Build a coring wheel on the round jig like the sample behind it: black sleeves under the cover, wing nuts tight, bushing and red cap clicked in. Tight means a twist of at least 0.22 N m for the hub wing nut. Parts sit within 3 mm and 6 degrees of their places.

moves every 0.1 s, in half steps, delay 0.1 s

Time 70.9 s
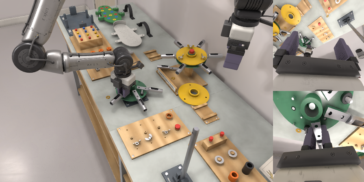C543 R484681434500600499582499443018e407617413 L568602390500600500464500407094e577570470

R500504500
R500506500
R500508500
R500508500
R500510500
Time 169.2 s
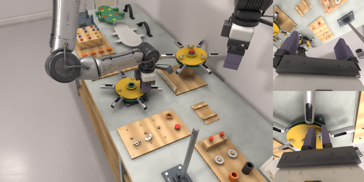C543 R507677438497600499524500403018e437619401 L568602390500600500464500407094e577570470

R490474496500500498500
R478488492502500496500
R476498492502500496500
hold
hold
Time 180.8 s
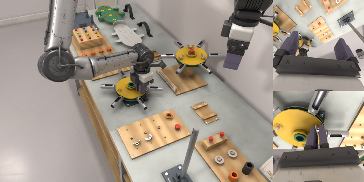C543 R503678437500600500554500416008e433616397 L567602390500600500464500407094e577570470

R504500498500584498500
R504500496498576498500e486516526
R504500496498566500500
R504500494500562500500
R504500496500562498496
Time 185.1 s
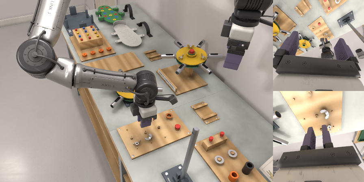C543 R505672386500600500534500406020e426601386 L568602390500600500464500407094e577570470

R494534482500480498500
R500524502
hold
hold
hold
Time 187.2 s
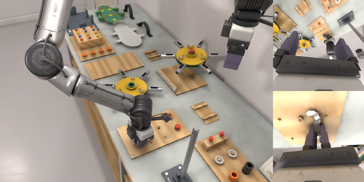C543 R501690376500600500552500415013e430606388 L568602390500600500464500407094e577570470

hold
R494482516
R489466536498502500500
R479464568498504500500
R472474596500506500500
R466480613
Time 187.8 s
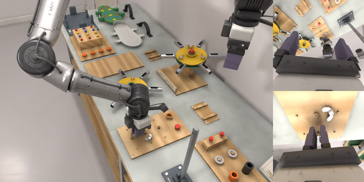C543 R498684386500600499551499414013e425604388 L568602390500600500464500407094e577570470

R464480613502504500500
R466480613502506500500
R466480613500506500500
R466480615500506500500
R466480613500506500500
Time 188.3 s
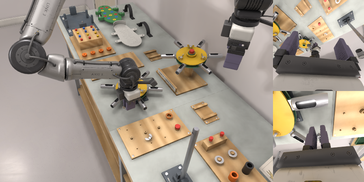C543 R489678416500600499546499411013e416605393 L568602390500600500464500407094e577570470

R466480611
R470482604500504500500
R479496574
R489510540502502502500
R496512514
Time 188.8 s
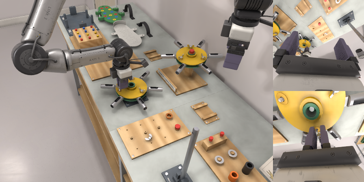C543 R482675439500600499543499410013e411612402 L568602390500600500464500407094e577570470

hold
hold
hold
R500502498
R500506498
R500510500
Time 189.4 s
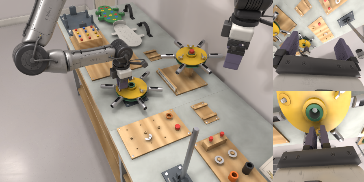C543 R482676441499600500543500410013e412613403 L568602390500600500464500407094e577570470

R500510502
R500510500
R500510500
R500508500
R500504500498500498500
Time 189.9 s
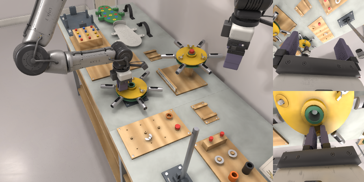C543 R482679441499600500543501410013e412613404 L568602390500600500464500407094e577570470

hold
hold
R500500500500500500510
R500500500500500500505
hold
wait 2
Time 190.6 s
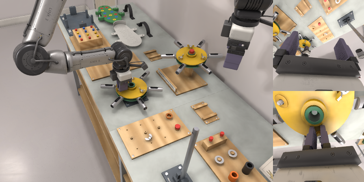C543 R482679441500600500543500410017e412613404 L568602390500600500464500407094e577570470

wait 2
R500492500e504496492
R500482500
R500472498
R496470498500500500497 L500500500
R486478492
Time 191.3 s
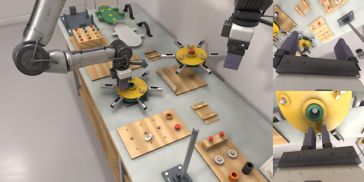C543 R482676441500600500543500410018e412612403 L568602390500600500464500407094e577570470

R478492488
R482498492
R494500498
hold
hold
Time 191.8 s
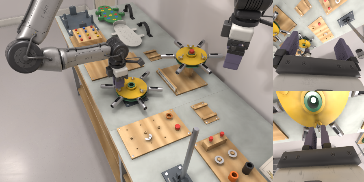C543 R478673439500600500543500410015e409609401 L568602390500600500464500407094e577570470

hold
hold
hold
R500516500
R500528500500500500495
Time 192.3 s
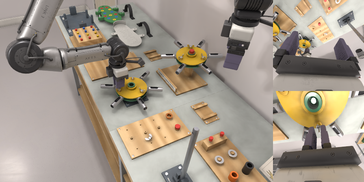C543 R478673439500600500543500410015e409609401 L568602390500600500464500407094e577570470

R500522500
hold
hold
hold
hold
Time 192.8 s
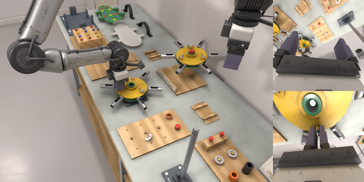C543 R478677439500600500543500410010e409610402 L568602390500600500464500407094e577570470

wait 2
R500500500500544500500
R500500500500586498500
R500502502500606498500
R500500500500608500500
R500500500500608500497
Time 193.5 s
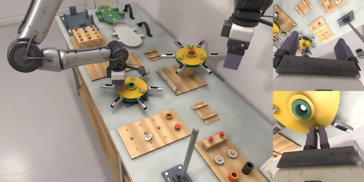C543 R478677439500600500505500400010e405612407 L568602390500600500464500407094e577570470

R500500498500608498509
R500500498500608498500e479518554
R500502498500608500500
R498502500500608500500
R498500500500600500527
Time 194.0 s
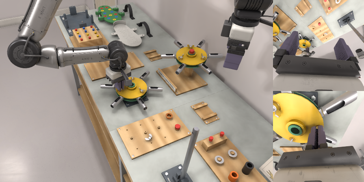C543 R479677439500600500415500447004e400618422 L568602390500600500464500407094e577570470

R498500500500564500500
R498500500500526500500
R500500498498504500500
hold
hold
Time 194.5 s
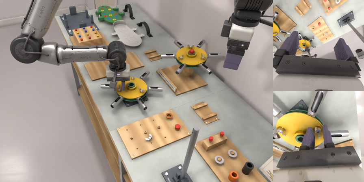C543 R478677439500600500400500493028e398621433 L568602390500600500464500407094e577570470

R500500502500496500500
R504498502500478500500
R506498506500460500500
R502498522500452500500
R493500542500454500500
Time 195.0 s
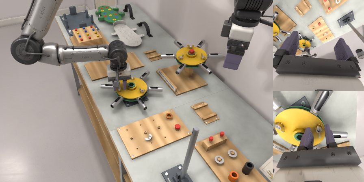C543 R479677440500600500401500483031e399621430 L568602390500600500464500407094e577570470

R493500548500456500500
R499500538500456500500e512502484
R512500520500456500500e522504476
R520500504500456500500
R530500492502456500500
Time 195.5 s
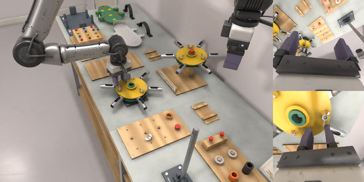C543 R479677449500600499419500441032e401621426 L568602390500600500464500407094e577570470

R536500481502456500500
R538498473500456500500
R535498467500456500500
R522500472500456500500
R506500478500458500500
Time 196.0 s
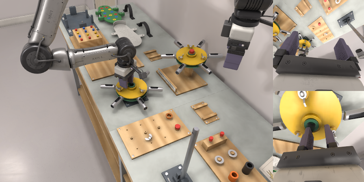C543 R487677444500600500448500414031e410622417 L568602390500600500464500407094e577570470

R490500482500458500500
R476500484500456500500
R458500487498456500500
R444500495498456500500
R436500501500456502500
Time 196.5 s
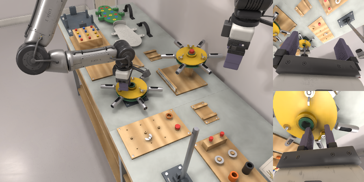C543 R484677441501600500485500401031e409616409 L568602390500600500464500407094e577570470

R436500505500456502500
R450500507500456500500
R466500513500456500500
R484500518500458500500
R498500522500458502500
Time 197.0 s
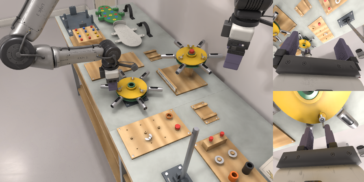C543 R470677441500600499525499403032e402606403 L568602390500600500464500407094e577570470

R514500528502456502500
R528500530502456500500
R536500529500456500500
R543500531502456500500
R536500515500456500500
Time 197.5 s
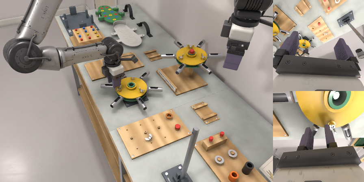C543 R473677447500600499560500420031e408611403 L567602390500600500463500407094e577570470

R524500498500456500500
R514500482500456500500
R510500472500456500500
R499500456500456500500
R487500444500456500500
